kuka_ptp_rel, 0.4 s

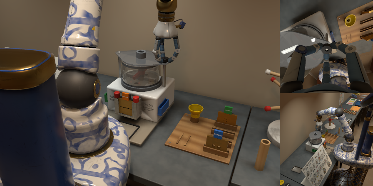R joints 0 22 -27 100 12 62 125, 476 -160 257, 0 1 -100, -91 -41 0, 21, tips 0 -18 145, 17 10 145, -15 9 145. Torso joints 571. Base. Camera -509 -299 654, 85 21 -48, 23 -97 -2

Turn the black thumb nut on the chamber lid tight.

PTP_REL {A1 -0.06, A2 -0.06, A3 0.00, A4 0.11, A5 -0.03, A6 -0.07, A7 0.05}
GRIP(24.3)
SET_thumb({thumb_x 0.0, thumb_y -27.1, thumb_z 15.1})
SET_index({index_x 33.9, index_y 18.9, index_z 26.0})
SET_middle({middle_x -32.4, middle_y 18.5, middle_z 25.1})
